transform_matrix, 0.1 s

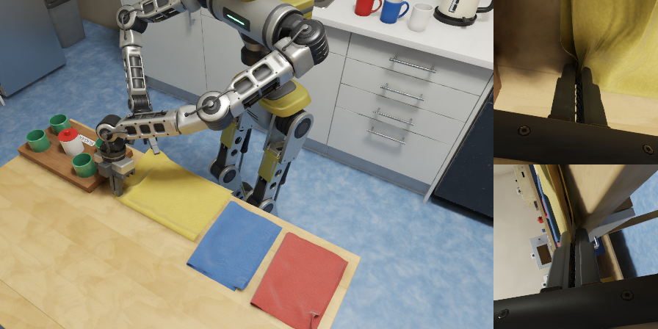R 401 -67 812, 26 92 -28, -5 -27 -96, 3. L 578 9 818, 22 13 -97, -32 95 5, 4. Base. Camera 758 801 1691, -45 -52 -72, -76 65 1
right matrix: 0.963 -0.050 0.265 0.401 -0.268 -0.272 0.924 -0.067 0.026 -0.961 -0.275 0.812; gripper: 0.003
left matrix: -0.922 -0.319 0.221 0.578 -0.296 0.946 0.129 0.009 -0.250 0.053 -0.967 0.818; gripper: 0.004
base: 0.000 0.000 0.000

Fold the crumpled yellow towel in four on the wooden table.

right matrix: 0.966 -0.012 0.259 0.400 -0.248 -0.328 0.912 -0.064 0.074 -0.945 -0.319 0.822; gripper: 0.000
left matrix: -0.923 -0.318 0.218 0.578 -0.297 0.947 0.124 0.011 -0.245 0.050 -0.968 0.826; gripper: 0.000
